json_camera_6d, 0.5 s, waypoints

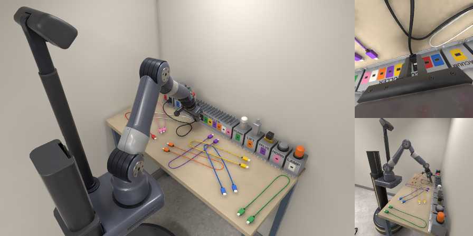R 109 3 1457, 32 54 77, -70 -42 58, 17. Base. Camera 939, -3 -80 -60
{"arm": {"position": [0.109, 0.003, 1.457], "rotation": [-0.641, 0.727, -0.246, -0.698, -0.417, 0.582], "gripper": 0.017}, "base": [0.000, 0.000, 0.000]}

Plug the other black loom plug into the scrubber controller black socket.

{"arm": {"position": [0.112, 0.003, 1.462], "rotation": [-0.637, 0.731, -0.246, -0.699, -0.412, 0.585], "gripper": 0.000}, "base": [0.000, 0.000, 0.000]}
